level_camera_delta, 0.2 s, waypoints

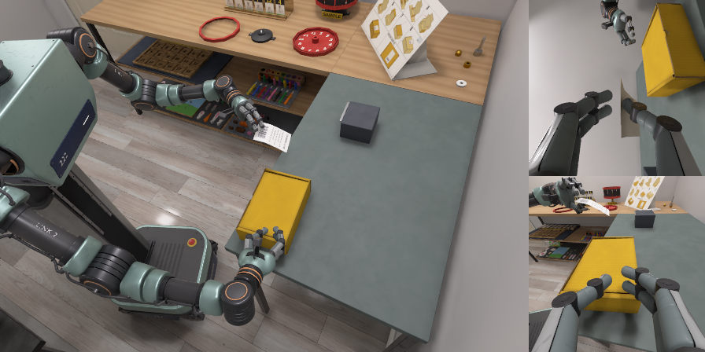R -78 819 402, 26 41 88, 96 0 -28, 13, tips 0 -16 146, 12 14 147, -12 15 147. L -104 757 732, 49 2 -87, 3 100 4, 13, tips 0 16 146, 12 -14 146, -12 -14 146. Base. Camera 1764, -9 81 58, 99 11 0

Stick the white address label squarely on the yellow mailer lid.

R498499498500500500501t500500500i500500500m500500500 L498498499500500500501t500500500i500500500m500500500 B500500500
